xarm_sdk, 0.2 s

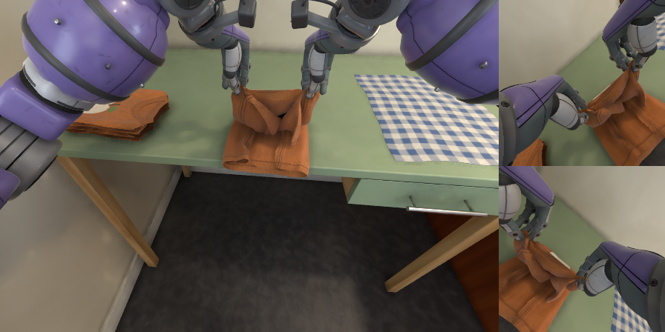R 624 -69 935, 7 1 -100, 99 13 7, 1, tips 16 43 122, 21 59 126, 5 59 125, -12 53 122. L 622 74 937, 7 -2 -100, -97 24 -7, 0, tips 17 -43 122, 22 -59 125, 4 -57 125, -13 -53 122. Base. Head 6 46. Camera 208 8 1146, 69 7 -72, 10 -100 0
right.set_servo_cartesian([624.4, -68.7, 935.1, 175.9, 0.1, 97.3])
right.set_gripper_position(11)
right.move_thumb(15.9, 43.0, 122.0)
right.move_index(20.7, 59.0, 125.6)
right.move_middle(4.6, 59.3, 125.1)
right.move_ring(-12.5, 53.2, 121.6)
left.set_servo_cartesian([622.3, 74.5, 936.7, -175.8, -0.1, -104.1])
left.set_gripper_position(3)
left.move_thumb(16.8, -42.9, 122.2)
left.move_index(22.0, -59.0, 125.4)
left.move_middle(4.3, -57.4, 124.8)
left.move_ring(-12.7, -53.0, 121.7)
base.move(0.0, 0.0, 0.0)
head.move(5.7, 45.9)

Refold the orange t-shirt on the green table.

right.set_servo_cartesian([608.8, -69.0, 925.9, 172.7, 0.1, 97.1])
right.set_gripper_position(0)
right.move_thumb(17.9, 58.8, 115.1)
right.move_index(20.7, 46.4, 121.1)
right.move_middle(4.8, 52.5, 122.1)
right.move_ring(-12.5, 53.2, 121.7)
left.set_servo_cartesian([603.9, 74.5, 926.1, -172.8, 0.1, -104.1])
left.set_gripper_position(0)
left.move_thumb(17.7, -58.9, 115.2)
left.move_index(20.6, -45.2, 120.2)
left.move_middle(4.6, -51.8, 122.3)
head.move(5.6, 45.8)
